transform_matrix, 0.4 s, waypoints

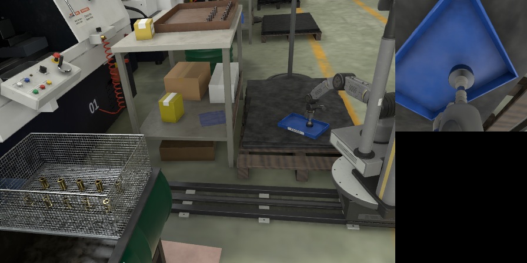R 665 41 88, 0 0 -100, -99 -17 0, 0. Base. Camera -1123 1020 1246, 85 -9 -51, -16 -98 -9
matrix: 0.168 -0.986 0.000 0.665 -0.986 -0.168 0.000 0.041 0.000 0.000 -1.000 0.088; gripper: 0.000
base: 0.000 0.000 0.000

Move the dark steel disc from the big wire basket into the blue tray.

matrix: 0.169 -0.986 0.004 0.666 -0.986 -0.169 0.000 0.041 0.000 -0.004 -1.000 0.063
